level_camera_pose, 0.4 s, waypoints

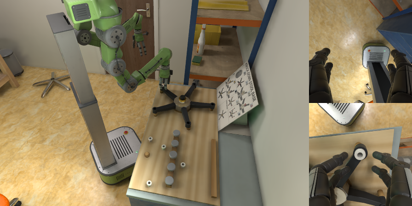R 56 909 1124, 0 100 0, 28 0 96, 52, tips 19 -34 147, 18 34 146, -18 34 147, -18 -33 146. L -142 828 1491, 0 100 0, 48 0 -88, 126, tips 18 74 147, 18 -74 147, -18 -74 147, -18 74 147. Base. Camera 991, -1 70 72, 100 2 0
R514727531500600500528500596052t500500500i500500500m500500500r500500500 L465707623500600500548500412126t500500500i500500500m500500500r500500500 B500500500

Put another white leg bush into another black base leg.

R515720520500600500544500590053
